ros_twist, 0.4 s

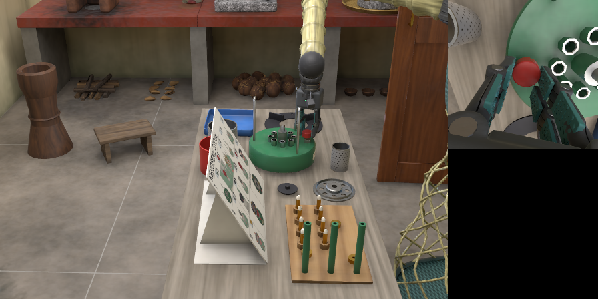R 570 -227 109, 0 0 -100, 83 -55 0, 33. Camera 1159 1412 943, -16 -87 -47, -98 19 -2

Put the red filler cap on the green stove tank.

twist: {linear: {x: -0.005, y: 0.000, z: -0.013}, angular: {x: 0.00, y: 0.00, z: 0.00}}
gripper: {position: 0.023}
